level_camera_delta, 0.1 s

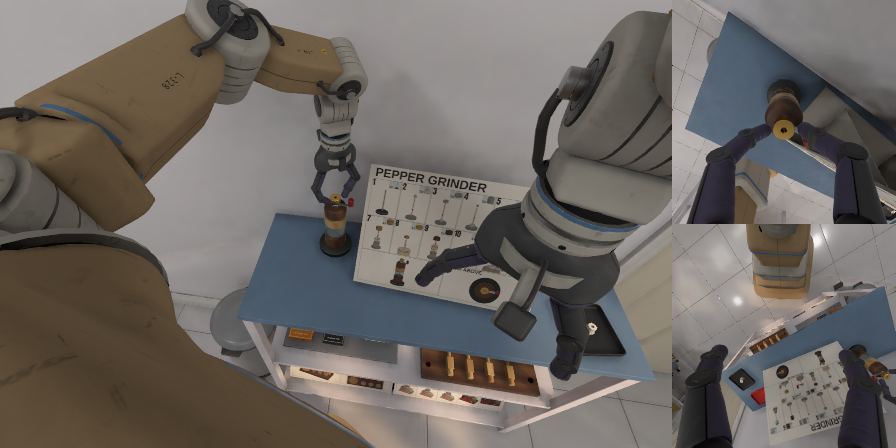R 155 311 140, 0 100 0, -75 0 66, 126, tips 0 -74 146, 0 74 147. L -2 527 540, 0 100 0, 90 0 44, 31, tips 0 24 146, 0 -23 146. Base. Head 41 49. Camera 717, 0 76 65, 100 0 0

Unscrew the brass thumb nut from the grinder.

R500500500500500500500 L500500500500495500491t500496500i500505500
